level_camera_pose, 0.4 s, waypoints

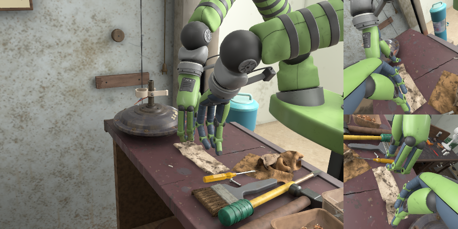R 56 393 853, 6 98 16, -32 17 -93, 18, tips 15 25 146, 23 58 144, 7 58 144. L 105 365 726, 4 100 -8, 42 -9 -90, 21, tips 14 -23 146, 23 -59 144, 6 -59 144. Camera 430, 1 37 93, 100 -2 0
R514598463506598516468517407018t500500500i500500500m500500500 L526591431504600492542491410021t500500500i500500500m500500500

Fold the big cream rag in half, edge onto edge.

R514603462506598516468517407018 Lt500501500
